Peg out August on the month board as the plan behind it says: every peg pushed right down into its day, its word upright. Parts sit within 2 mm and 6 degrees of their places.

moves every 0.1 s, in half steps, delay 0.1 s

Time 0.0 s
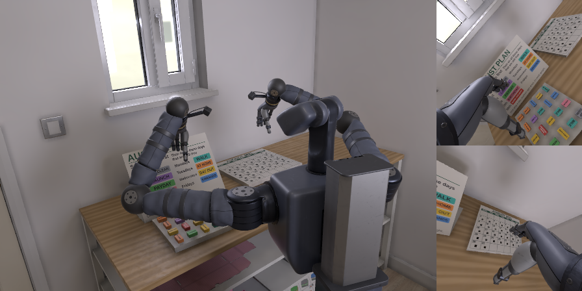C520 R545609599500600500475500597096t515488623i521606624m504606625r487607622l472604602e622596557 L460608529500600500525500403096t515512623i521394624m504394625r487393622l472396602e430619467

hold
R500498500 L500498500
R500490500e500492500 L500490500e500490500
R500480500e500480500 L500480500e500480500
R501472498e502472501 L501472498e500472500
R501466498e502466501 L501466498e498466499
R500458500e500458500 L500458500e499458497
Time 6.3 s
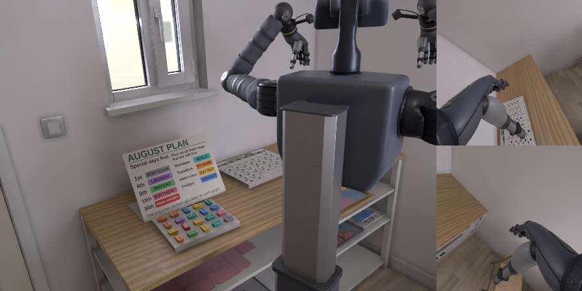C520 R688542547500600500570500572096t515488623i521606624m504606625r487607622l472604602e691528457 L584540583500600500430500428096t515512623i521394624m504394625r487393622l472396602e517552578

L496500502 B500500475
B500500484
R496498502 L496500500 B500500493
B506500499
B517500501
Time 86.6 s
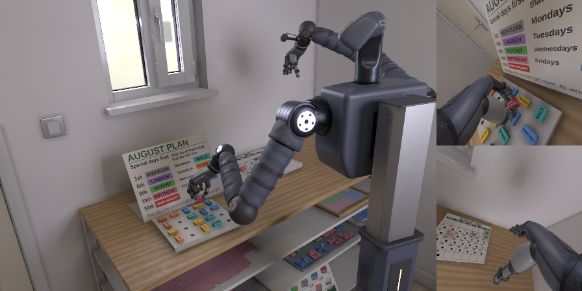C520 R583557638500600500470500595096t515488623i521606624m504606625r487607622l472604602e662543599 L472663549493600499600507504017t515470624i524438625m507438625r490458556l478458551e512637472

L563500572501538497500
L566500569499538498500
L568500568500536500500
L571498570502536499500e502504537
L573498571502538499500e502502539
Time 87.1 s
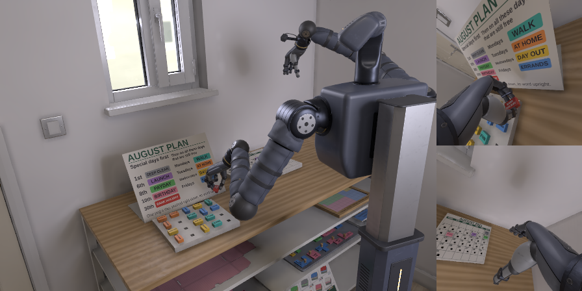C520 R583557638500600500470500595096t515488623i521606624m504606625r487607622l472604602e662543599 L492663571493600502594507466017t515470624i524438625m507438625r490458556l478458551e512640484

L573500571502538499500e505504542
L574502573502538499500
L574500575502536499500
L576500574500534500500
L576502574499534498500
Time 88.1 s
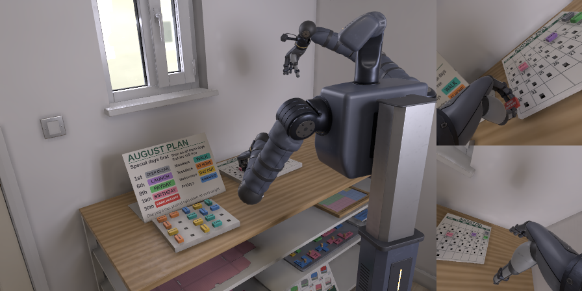C520 R583557638500600500470500595096t515488623i521606624m504606625r487607622l472604602e662543599 L527666607496600505561506421017t515470624i524438625m507438625r490458556l478458551e521641509

L510510511
L503508503
L499506498
hold
L500500500
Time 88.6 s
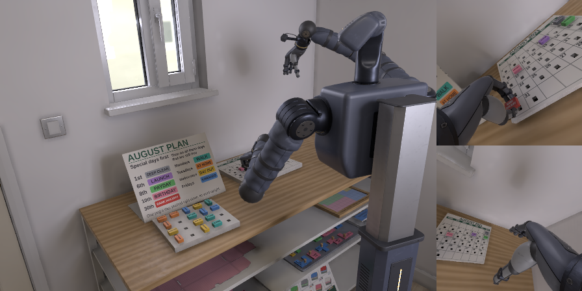C520 R583557638500600500470500595096t515488623i521606624m504606625r487607622l472604602e662543599 L529668609496600505558507419017t515470624i524438625m507438625r490458556l478458551e522641511

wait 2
L502508499500504500500i500505499m499506498r500499500
L504516499500506500500
L501518497
L500514500
L500514500t501488497i499505499
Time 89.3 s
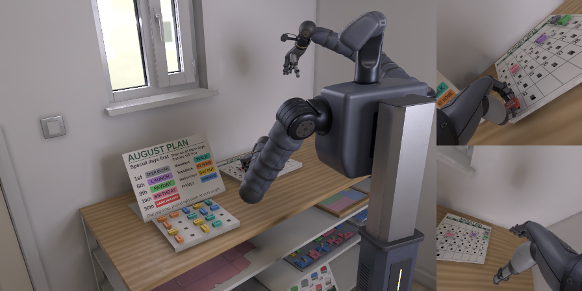C520 R583557638500600500470500595096t515488623i521606624m504606625r487607622l472604602e662543599 L530671609496600506556507418017t515470624i524437625m506437625r490457556l478458551e522641510

L500514500t501489497
L500508500i499504499m500506498
Lt501490497m500505498
hold
Lt500491497
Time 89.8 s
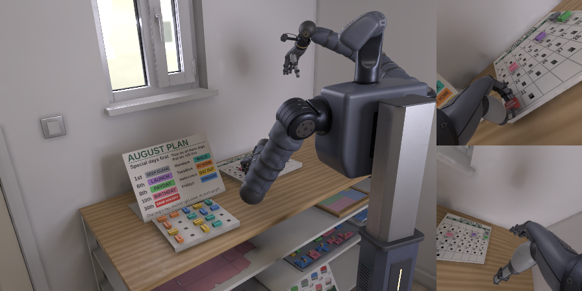C520 R583557638500600500470500595096t515488623i521606624m504606625r487607622l472604602e662543599 L530673609496600506556507418018t515470624i524437626m506437625r490457556l478458551e522642510

L502502499
L502506499t501490497
L500510500t501488497m500506498
L500512500t501487496i499505498
L500510500
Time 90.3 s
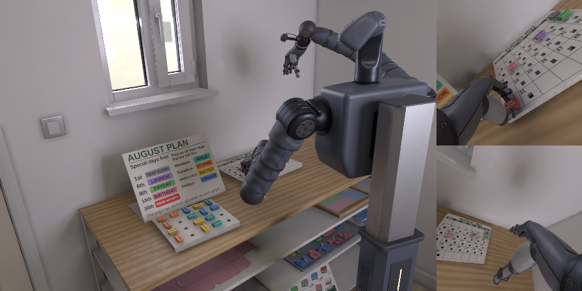C520 R583557638500600500470500595096t515488623i521606624m504606625r487607622l472604602e662543599 L530675609496600505556507418018t515470624i524437625m506437625r490457556l478458551e523642509

L500508500
Lt501490498i500504499m499505498
Lt500497500i500502500m500502500
L502498499t500501500i500499500m500499500
L502492499t500502500i500498500m500498500
L500484500t500503500i500497500m500497500
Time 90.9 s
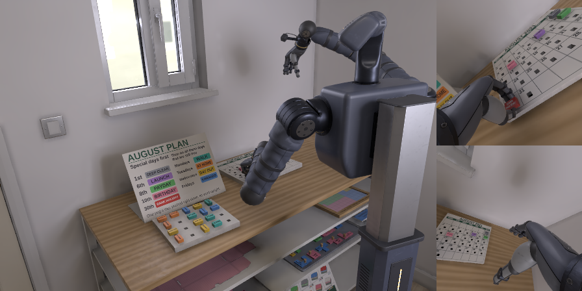C520 R583557638500600500470500595096t515488623i521606624m504606625r487607622l472604602e662543599 L530676609496600506556507418019t515471624i524436626m506436626r490457556l478458551e523642509

L500472500t500504500i500496500m500496500
L497466499t500503500m500495500r500501502l500501501
L491464492500494500500r500503503l500502504
L482466483500484500500t500501500i500499500m500499500r500501503l500501503
L467472469500472500500r500501506l501501505
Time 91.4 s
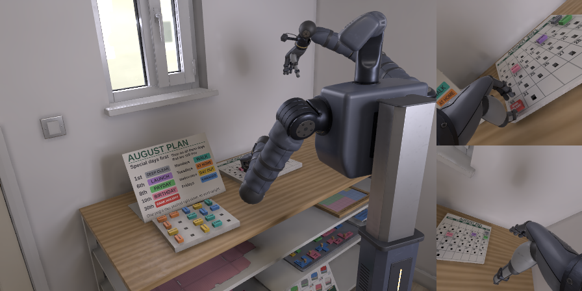C520 R583557638500600500470500595096t515488623i521606624m504606625r487607622l472604602e662543599 L529669608496600506558507419029t515475624i524431625m506430626r490458558l478460553e522641510

L454478454500460500500e495502485
L442486443500452500500r500501504l501501504
L436492437498446501500l500500502
L433498435498442501500r500500502l500500502
L433500435498442501500
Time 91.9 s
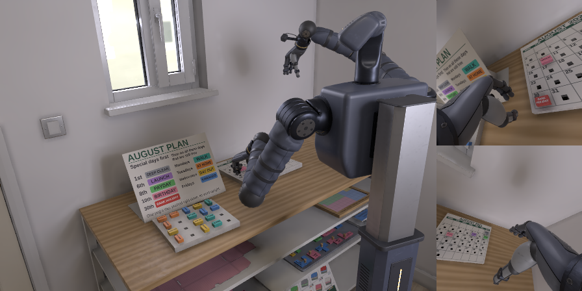C520 R583557638500600500470500595096t515488623i521606624m504606625r487607622l472604602e662543599 L516663595494600504584507446030t515475624i524431625m506431626r490460564l479461559e522643505

L433500435498442501500
L430500434498442501500e498502486
L430502434498442501500e496500489
L430502434499442503500e499502492
L433506435499442503500e509506495
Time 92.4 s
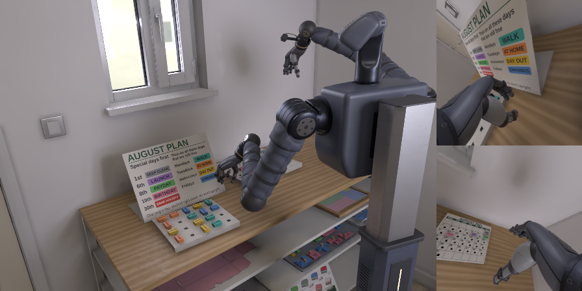C520 R583557638500600500470500595096t515488623i521606624m504606625r487607622l472604602e662543599 L498663578494600500600506497030t515475624i524431625m506431626r490460566l479461560e522644500

L434510437500442500500e533514506
L439516442500448500500e544516511
L450520449498456501500e536510514
L463520464498468501500e530508514
L476520478498480501500e528506514
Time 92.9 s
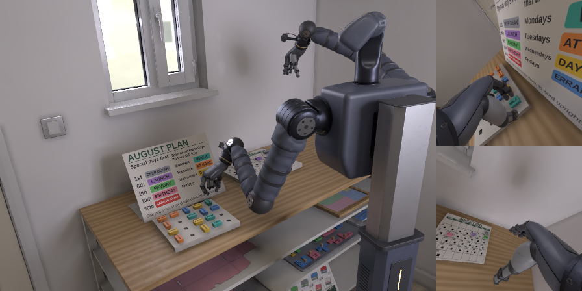C520 R583557638500600500470500595096t515488623i521606624m504606625r487607622l472604602e662543599 L480667561494600497588506547030t515475624i524431625m506431626r490460566l479461560e531647502

L491518490498490501500e520504508
L497512497e509502501
hold
hold
hold
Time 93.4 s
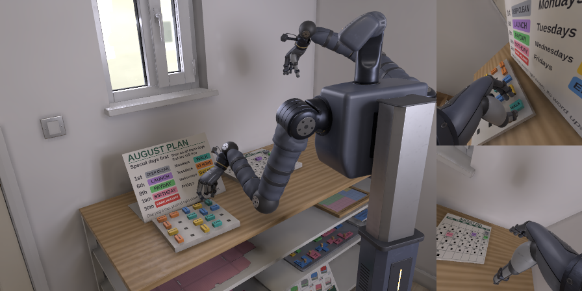C520 R583557638500600500470500595096t515488623i521606624m504606625r487607622l472604602e662543599 L478670558495600496585507553030t515475624i524431625m506431626r490460566l479461560e533648503

L500510500
L500522500
L500524500
L500520500t500497500i500504500m500505499
L500514500t500496500i500505500m500506499
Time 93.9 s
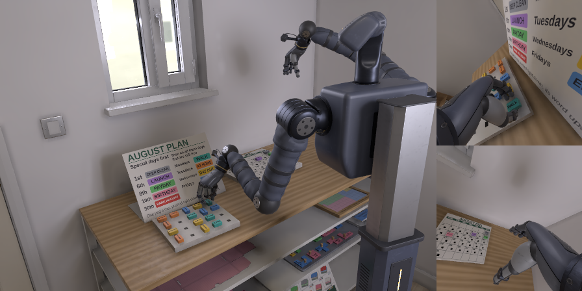C520 R583557638500600500470500595096t515488623i521606624m504606625r487607622l472604602e662543599 L478675558494600496585507553028t515475624i524432625m506432626r490460566l479461560e535648502

L500510500t500496500i500505500m500505500
Lt500496500i500504500m500503500
Lt500499500i500501500m500499500
Lt501489497i499506498m500505498r500500499l500500499
Lt502477492i498512496m499511495r500500497l501500497
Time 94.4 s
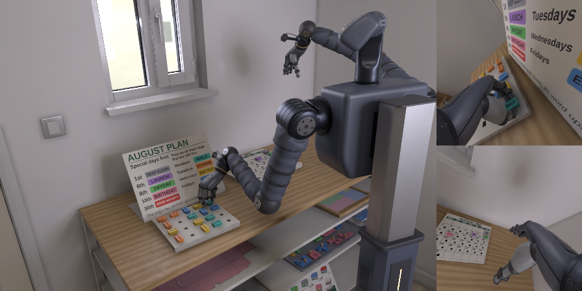C520 R583557638500600500470500595096t515488623i521606624m504606625r487607622l472604602e662543599 L478676559495600496585507553019t515471624i524437625m506436625r490460566l479461560e535648502

Lt503475490i498513495m499513494
L500492500t503477492i498512496m500511495r500500497l501500497
L500484500m500511496r500500497
L500476500t502479493l500500498
L503470501t502481494i498511497m499510497r500500497l500500498
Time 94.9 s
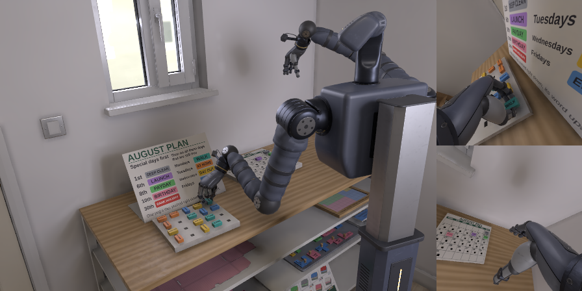C520 R583557638500600500470500595096t515488623i521606624m504606625r487607622l472604602e662543599 L478673559494600496585507553017t515469624i524438625m506438625r491460561l479461555e534648502

L507464508500506500500t502482494i499509497m500509496l500500498
L517464520500516500500t502484495m500508497r500499497l500499498
L531468536500528500500t501486496i499507498m500506497l500499498
L544474551500538500500t501487496r499499498
L558484561500548500500t501488497i499506499m499505498r499499499l500499499e501500502
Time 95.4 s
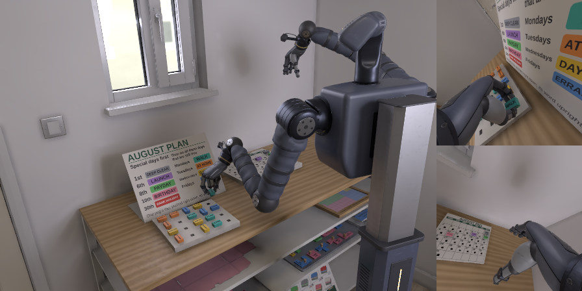C520 R583557638500600500470500595096t515488623i521606624m504606625r487607622l472604602e662543599 L483665564494600497592507539017t515470624i524438625m507438625r491459557l479460552e534648504

L566492567500554500500i499506498l500499499e501500497
L568498568500556500500i499507498m500506498r500499499e504502499
L568500568502556499500i499506498r500499499l500499499
L569500570502558499500
L567500571502558499500
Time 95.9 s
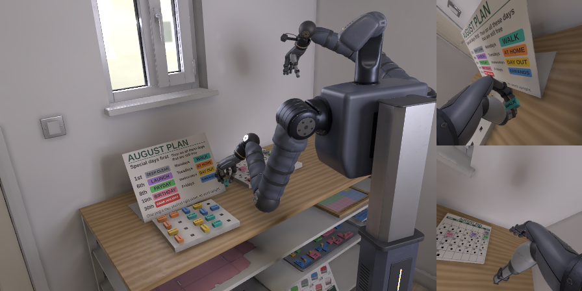C520 R583557638500600500470500595096t515488623i521606624m504606625r487607622l472604602e662543599 L502663585493600501598507484017t515470624i524438625m507438625r490458556l478458551e535648505

L564500574501556497500t501489497m499505498r500499500
L561500577501556497500i499505498
L557502580502558499500
L551506580502556499500e480484530
L539510576502550499500t501487496i499506498m500506498
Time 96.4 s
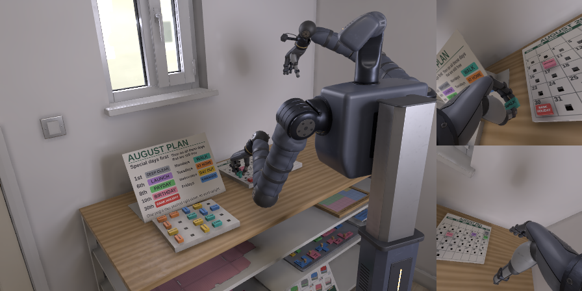C520 R583557638500600500470500595096t515488623i521606624m504606625r487607622l472604602e662543599 L519664606494600504577507436018t515470624i523438625m506438625r490457556l478458551e533645512

L526512567502542499500t501486496i499507498
L518512551501530497500t501485495m500507497
L510510532501518497500i499508498
L505510515502510499500
L499508504
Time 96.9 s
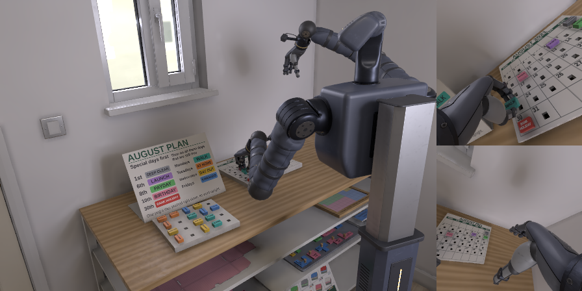C520 R583557638500600500470500595096t515488623i521606624m504606625r487607622l472604602e662543599 L523667618496600505558507419017t515470624i523438625m506438625r490457556l478458551e530642518

L497506499500500500500
hold
L500500500t501486496i499507498
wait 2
L502508499
L504516499
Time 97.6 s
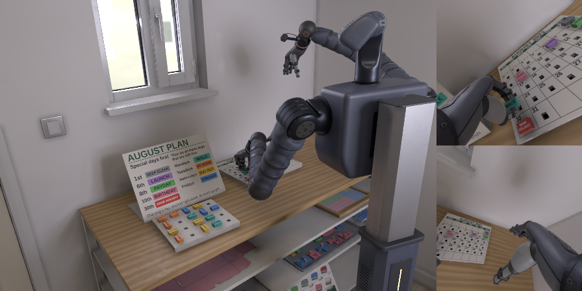C520 R583557638500600500470500595096t515488623i521606624m504606625r487607622l472604602e662543599 L523668618496600505558507419017t515470624i523438625m506438625r490457556l478458551e530642517

L504518499500502500500t501487496m500506498
L500516500
L500516500
L500514500
hold
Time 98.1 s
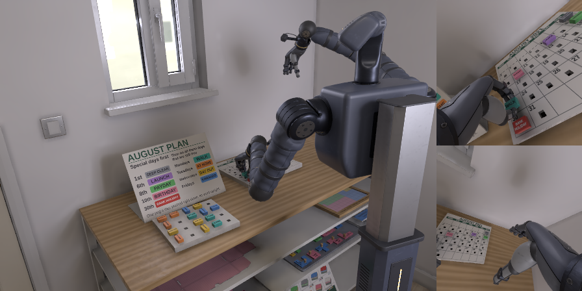C520 R583557638500600500470500595096t515488623i521606624m504606625r487607622l472604602e662543599 L524673618496600505557507418017t515470624i523438625m507437625r490457556l478458551e531643516

hold
hold
L502506499
L502512499
L500514500
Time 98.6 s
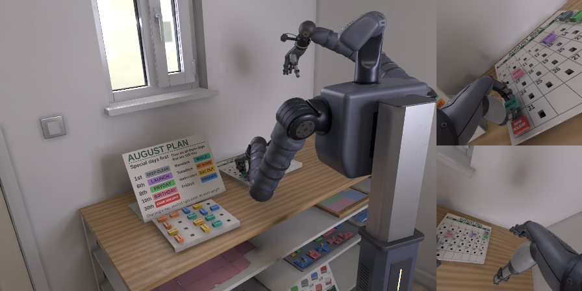C520 R583557638500600500470500595096t515488623i521606624m504606625r487607622l472604602e662543599 L523674618496600505558507419017t515470624i523438625m507437625r490457556l478458551e531643516

L500510500
L502506499
L502504499t501491498i500505499m499505498
L502502499t500497499i500502499m500502499
L502498499t500501500i500499500m500499500
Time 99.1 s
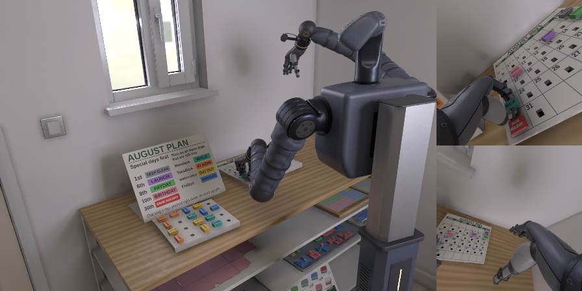C520 R583557638500600500470500595096t515488623i521606624m504606625r487607622l472604602e662543599 L523676618496600506558507419018t515470624i524437626m506437625r490457556l478458551e532643516

L502492499t500502500i500498500m500498500
L500484500t500503500i500497500m500497500
L500472500t500504500i500496500m500496500
L499464498i500496500m500496500r500501501l500500501
L500464494500506500500r500503503l500502504
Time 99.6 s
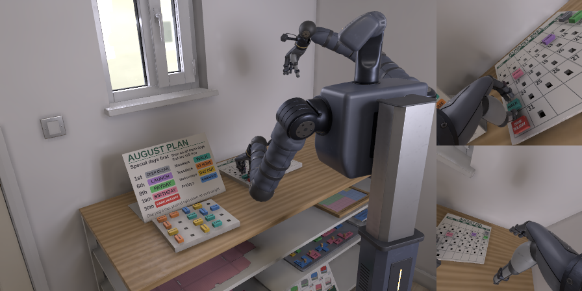C520 R583557638500600500470500595096t515488623i521606624m504606625r487607622l472604602e662543599 L524672618496600505557507418027t514474624i524433626m506432625r490457556l478458551e531643516

L503466489500516500500r500502506l500501503
L508470479500530500500r500500505l501502505
L512478467500542500500t501501501r500500503l500500503
L520486452500552500500r500500502l500500502
L527492439500558500500r500500502l500500502
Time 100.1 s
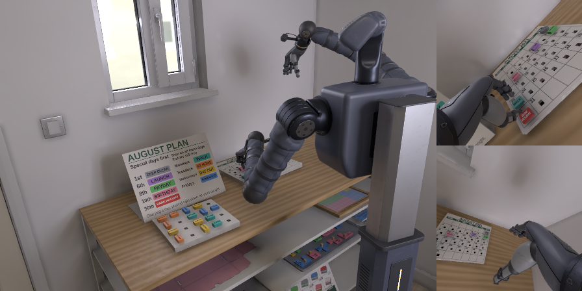C520 R583557638500600500470500595096t515488623i521606624m504606625r487607622l472604602e662543599 L527664610497600506530507405030t515476625i524431626m506431625r490459563l478460557e522642508

L534496428499562498500r500500502e434482427
L538500423499562498500r500500502
L539500414499562498500l501500501
L542500409499562498500r500501501
L541500405499562498500r500501501
